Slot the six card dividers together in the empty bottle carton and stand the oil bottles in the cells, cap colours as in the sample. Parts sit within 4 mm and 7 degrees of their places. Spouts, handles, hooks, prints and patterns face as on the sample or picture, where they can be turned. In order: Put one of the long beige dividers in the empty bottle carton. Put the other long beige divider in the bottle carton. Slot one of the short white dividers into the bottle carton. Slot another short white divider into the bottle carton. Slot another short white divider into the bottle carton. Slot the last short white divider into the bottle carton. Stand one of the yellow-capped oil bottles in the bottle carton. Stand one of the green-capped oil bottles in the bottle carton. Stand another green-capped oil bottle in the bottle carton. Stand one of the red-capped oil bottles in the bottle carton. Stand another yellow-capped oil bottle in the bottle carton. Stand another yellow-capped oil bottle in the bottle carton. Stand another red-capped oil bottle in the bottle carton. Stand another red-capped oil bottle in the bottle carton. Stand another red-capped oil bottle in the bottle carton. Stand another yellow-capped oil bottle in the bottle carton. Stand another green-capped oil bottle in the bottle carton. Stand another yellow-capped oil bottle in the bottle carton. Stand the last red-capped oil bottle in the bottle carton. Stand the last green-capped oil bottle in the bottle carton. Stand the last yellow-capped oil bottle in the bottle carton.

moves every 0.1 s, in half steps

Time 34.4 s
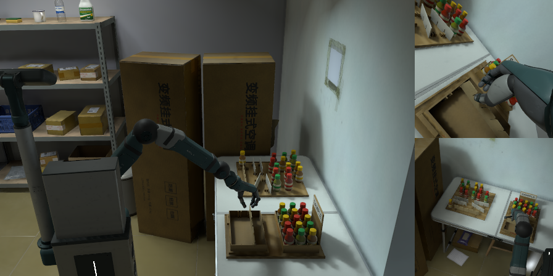C525 R540741593507600499598493521018t515530625i521563626m504563625e437641571

R499514513
hold
R499504502
hold
hold
R499502502
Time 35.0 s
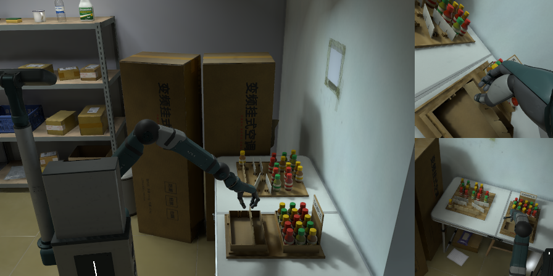C525 R539743594507600500598493521018t515530625i521563626m504563625e438641571

R497506501
R497514501
R499518502500500500500
R500518500
R500514500
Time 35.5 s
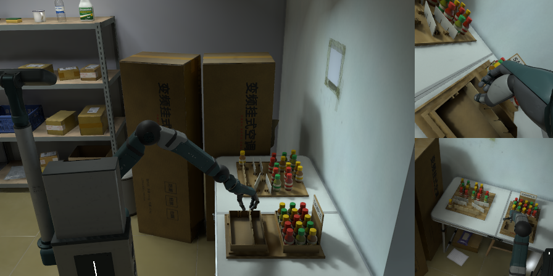C525 R539747595507600500598493521018t515530625i521563626m504563625e439643572

R500508500
hold
hold
hold
hold
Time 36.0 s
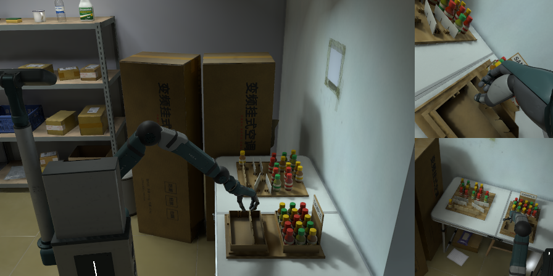C525 R539748595507600500598493521018t515530625i521563626m504563625e440643572

hold
hold
hold
hold
hold
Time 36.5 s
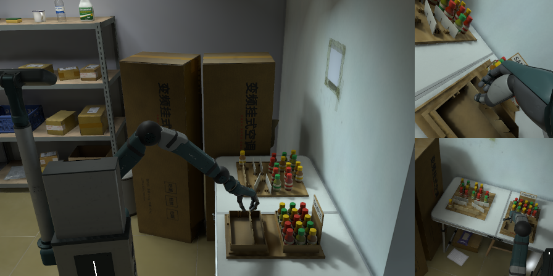C525 R539748595507600500598493521018t515530625i521563626m504563625e440643572

R500488500
R500476500
R504462495502504501500
R513452491504508500500
R524458482506510501500
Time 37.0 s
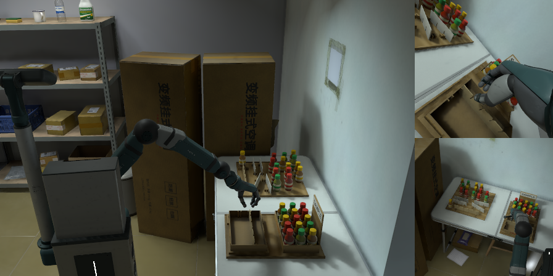C525 R540740594507600501598492518018t515530625i521563626m504563625e437641571

R533474476506512501500
R540488470505512498500
R540496470505512498500
R530498478504508500500
R517500486502504501500
